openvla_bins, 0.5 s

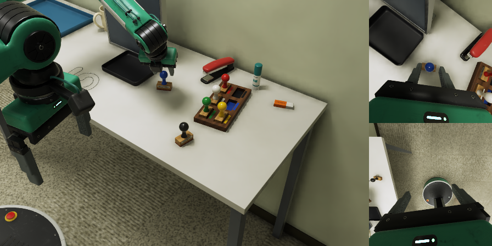R -200 46 609, 1 75 67, -45 60 -66, 110. L -70 -172 1241, 11 33 94, 98 11 -15, 46. Camera 774, -1 -75 -67

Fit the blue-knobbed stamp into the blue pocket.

128 128 128 128 128 128 255 129 138 151 128 127 127 89
